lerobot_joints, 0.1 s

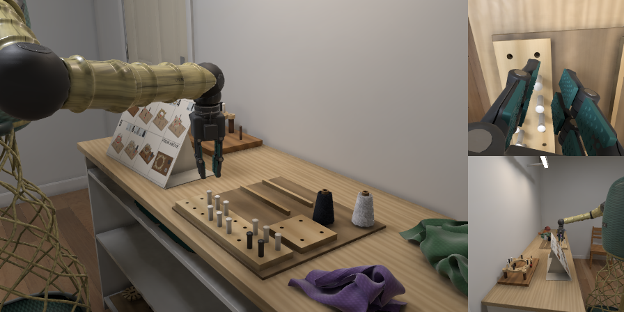R joints 143 103 22 123 -106 -82 -41, 475 -536 115, 1 1 -100, 93 -36 0, 26. Torso joints 767. Base. Camera -98 -1460 521, 55 77 -33, 81 -58 -1
{"j1.pos": 143.3, "j2.pos": 102.5, "j3.pos": 22.2, "j4.pos": 123.5, "j5.pos": -106.4, "j6.pos": -82.5, "j7.pos": -40.6, "grip.pos": 23, "t1.pos": 766.9, "forward.pos": 0.0, "left.pos": 0.0, "turn_left.pos": 0.0}

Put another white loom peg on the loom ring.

{"j1.pos": 142.7, "j2.pos": 103.3, "j3.pos": 20.7, "j4.pos": 122.8, "j5.pos": -108.3, "j6.pos": -81.4, "j7.pos": -41.0, "grip.pos": 23, "t1.pos": 768.0, "forward.pos": 0.0, "left.pos": 0.0, "turn_left.pos": 0.0}
